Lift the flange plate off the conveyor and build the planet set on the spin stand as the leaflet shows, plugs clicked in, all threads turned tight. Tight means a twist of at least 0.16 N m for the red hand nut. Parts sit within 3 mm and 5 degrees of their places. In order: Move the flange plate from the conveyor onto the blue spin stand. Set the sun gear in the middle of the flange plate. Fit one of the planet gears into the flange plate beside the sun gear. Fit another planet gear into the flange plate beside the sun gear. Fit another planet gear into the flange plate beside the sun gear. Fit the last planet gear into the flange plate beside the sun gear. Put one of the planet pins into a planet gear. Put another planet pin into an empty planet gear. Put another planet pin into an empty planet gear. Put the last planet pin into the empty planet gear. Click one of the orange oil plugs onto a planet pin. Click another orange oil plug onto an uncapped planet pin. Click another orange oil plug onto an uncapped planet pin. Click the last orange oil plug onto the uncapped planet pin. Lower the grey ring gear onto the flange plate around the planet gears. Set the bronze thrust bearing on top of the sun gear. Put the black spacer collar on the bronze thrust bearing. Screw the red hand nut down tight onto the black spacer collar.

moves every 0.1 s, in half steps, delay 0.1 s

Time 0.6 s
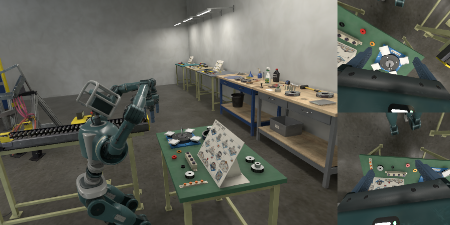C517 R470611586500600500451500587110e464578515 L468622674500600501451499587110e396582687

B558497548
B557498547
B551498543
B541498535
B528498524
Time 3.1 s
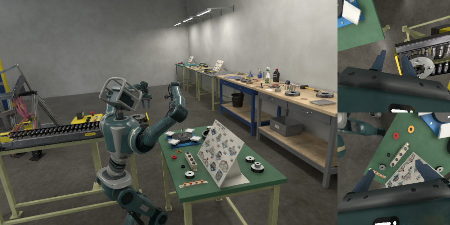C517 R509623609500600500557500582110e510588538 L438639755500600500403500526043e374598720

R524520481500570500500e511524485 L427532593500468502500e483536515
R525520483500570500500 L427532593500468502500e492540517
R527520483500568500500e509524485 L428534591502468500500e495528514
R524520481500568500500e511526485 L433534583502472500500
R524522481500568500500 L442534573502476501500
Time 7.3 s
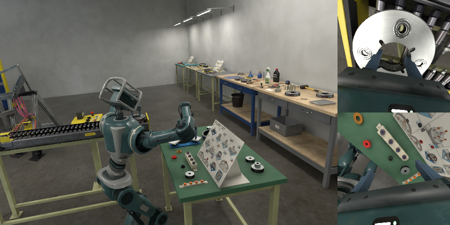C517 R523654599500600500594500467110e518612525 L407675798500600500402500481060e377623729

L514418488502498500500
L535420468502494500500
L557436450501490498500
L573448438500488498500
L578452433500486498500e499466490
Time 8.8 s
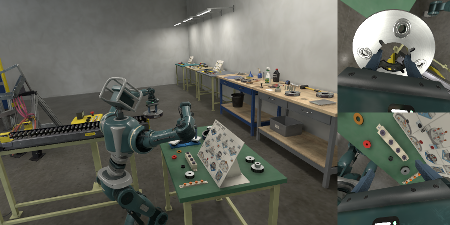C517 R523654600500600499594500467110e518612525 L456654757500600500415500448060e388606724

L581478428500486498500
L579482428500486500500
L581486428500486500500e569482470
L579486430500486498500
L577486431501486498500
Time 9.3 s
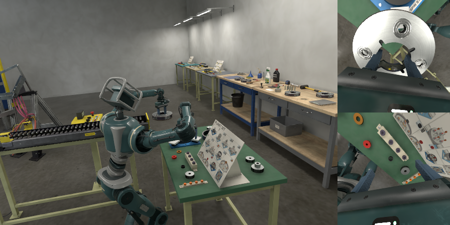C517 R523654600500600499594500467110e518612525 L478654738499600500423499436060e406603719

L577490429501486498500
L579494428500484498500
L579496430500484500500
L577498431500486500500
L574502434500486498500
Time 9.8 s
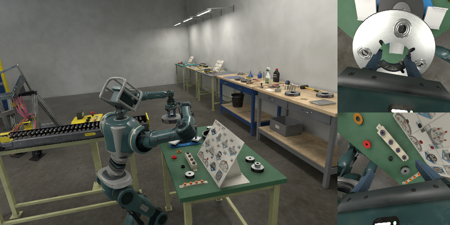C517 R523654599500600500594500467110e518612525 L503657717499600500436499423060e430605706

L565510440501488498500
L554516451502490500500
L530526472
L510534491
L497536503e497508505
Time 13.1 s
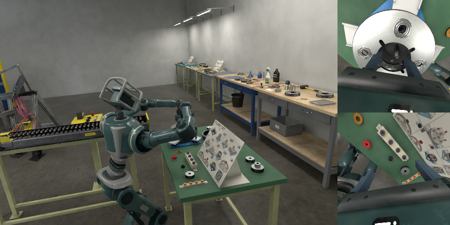C517 R523654599500600500594500467110e518612525 L517676704500600500443500418060e442616698

L498524492
L499516494
L497510497
L498506499
L498506499
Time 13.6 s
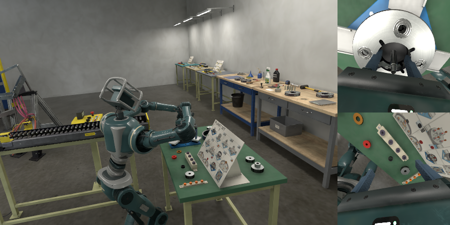C517 R523654599499600500594500467110e518612525 L517688703500600501444501417060e443620699

L498500499
hold
hold
hold
hold
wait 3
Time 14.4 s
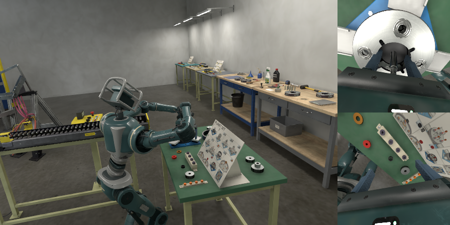C517 R523654599500600500594500467110e518612525 L517688703500600501444501417060e443621699

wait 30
L498500499500500498490
L498500499500500498490
L498500499500500500490
L498504500500500500496
L500502500
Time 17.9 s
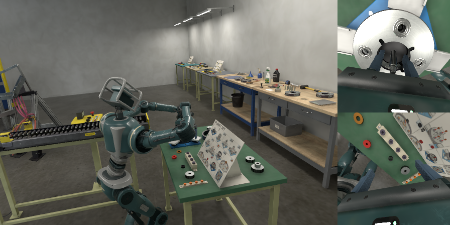C517 R523654599500600500594500467110e518612525 L517688702501600500444501417046e443620699

L500480500
L500450498
L489422499
R500498500 L475402500
R498480500 L446408499e446428524
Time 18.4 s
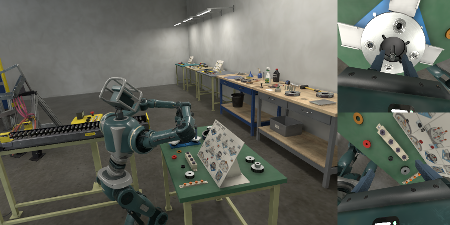C517 R523654599500600500594500467110e518612525 L515675702501600501444501417046e441615699

R498458500 L418426496
R498436500 L398442495
R500420500 L391456495499500502500
R500414500 L406468495
R500416500e487458516 L431480497
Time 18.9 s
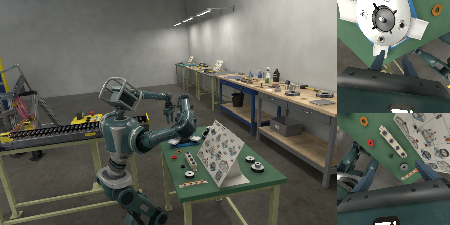C517 R523636599500600500594500467110e516605528 L490657702501600501444501417046e415596711

R500428500 L460490498
R500446500
R500470500
hold
R500498500
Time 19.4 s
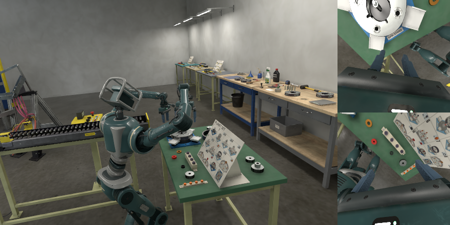C517 R523624599500600500594500467110e514599531 L485656701500600500444501417046e410595712

hold
hold
B498499502
B494497507
B488495513
B483492518
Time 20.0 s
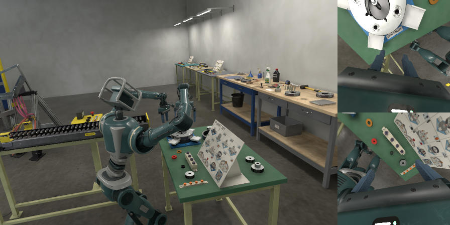C517 R522624599500600500595500468110e515599531 L483656701500600500445500416046e409595711

B479489524
B475486530
B470484535
B465481539
B461479544
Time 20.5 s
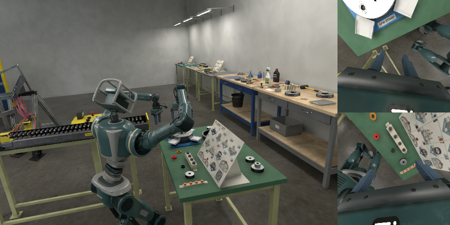C517 R516624597500600500598500478110e516599529 L466656694500600500455500411046e393595698

B458477549
B455475554
B451472558
B448470561
B445469564
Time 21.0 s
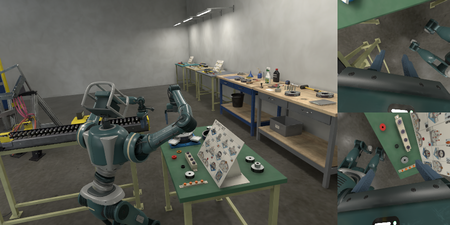C517 R506624592500600499600500498110e520599525 L438656676500600500473500404046e367595667

B443468567
B441466570
L500500500 B439464572
B438464574
B437464574
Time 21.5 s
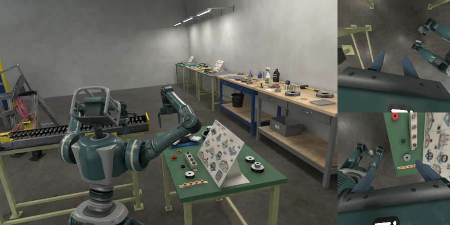C517 R494624580500600500596500527110e527599520 L405656642500600500502500400046e338595608

B436463576
B436462576
B437463575
B437463574
B437463574
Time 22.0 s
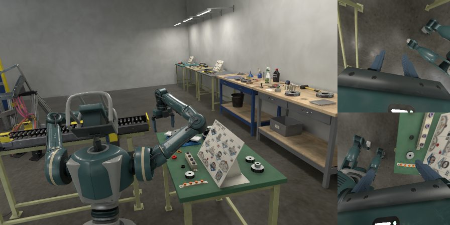C517 R487624568500600500586500551110e533599518 L384656605500600500528500404046e329595561

B439464573
B441466571
B442467569
B444469565
B446470563
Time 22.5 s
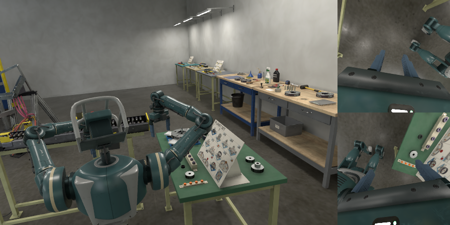C517 R483624554500600500570500572110e541599518 L374656561500600500552500415046e332595504

B449471560
B453473556
B457476551
B460478547
B463480542
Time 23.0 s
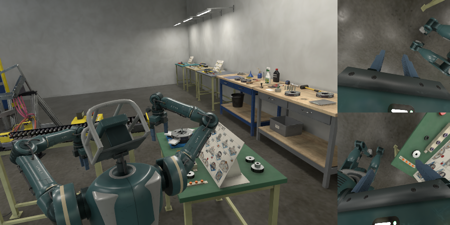C517 R482624541500600500551500586110e548599520 L375656523500600500571500429046e350595453

B468483537
B473486532
B477488527
B481490521
B486493515
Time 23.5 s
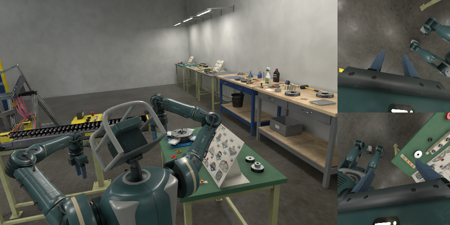C517 R483624535500600500542500591110e550599521 L378656506500600500578500437046e360595434

B491496510
hold
B496498505
B491495511
B482490521
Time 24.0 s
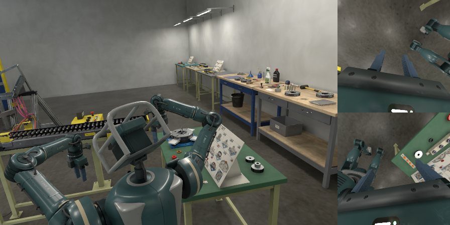C517 R483624533500600500539500592110e551599521 L379656501500600500580500440046e364595428

B474486529
B466482537
B460479545
B455476552
B450472558
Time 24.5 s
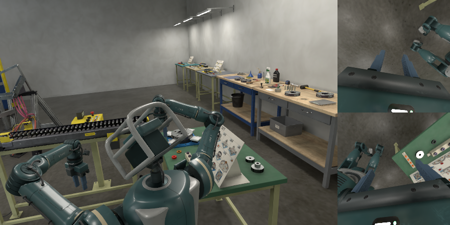C517 R486624525500600500524500597110e555599523 L389656476500600500588500453046e385595402

B447469562
B443467566
B441466568
B440466570
B440465571
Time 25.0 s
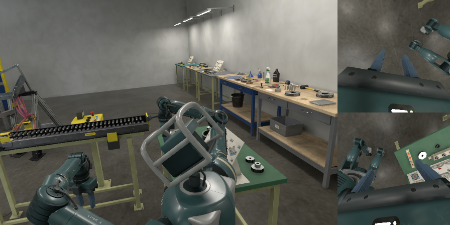C517 R494624512500600500499500600110e561599528 L411656441500600500597500476046e427595368

B440465571
B442466568
B444468565
B447470561
B452473556
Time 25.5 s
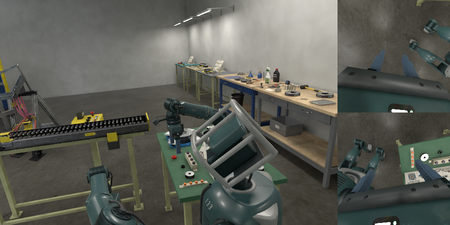C517 R504624502500600500474500597110e565599534 L442656413500600500600500501046e475595346

B457476550
B463480543
B469484535
B476488527
B484492519
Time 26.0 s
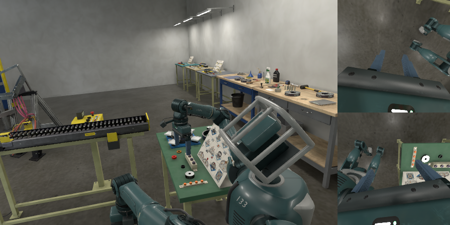C517 R512624498500600500460500592110e566599538 L463656400499600500599501516046e503595339

B491495510
B495497502
B491496497
B481491495
B469485492
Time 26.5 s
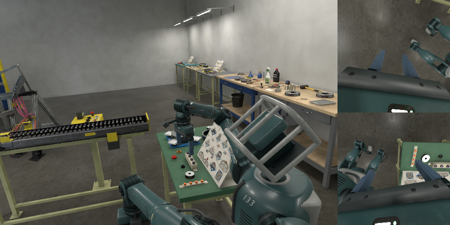C517 R515624498501600500458500591110e569599540 L468656400500600500598500518046e512595339

L505496503500500500500 B459480490
B452477488
B447475486
B442473485
B440472485
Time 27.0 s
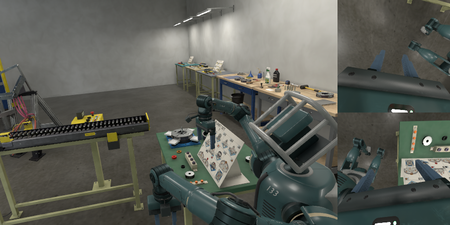C517 R545624511501600500462500593110e597599549 L494656414500600500599500514046e532595350

B441472485
B444473485
B448475486
B454478487
B461482489
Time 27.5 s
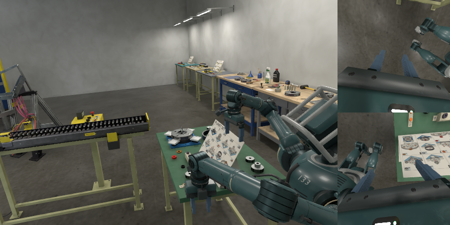C517 R583624525500600500468500595110e637599560 L526656431500600500600500508046e561595365

B469486492
B479490495
L498502499 B490495497
B496496494
B494492482
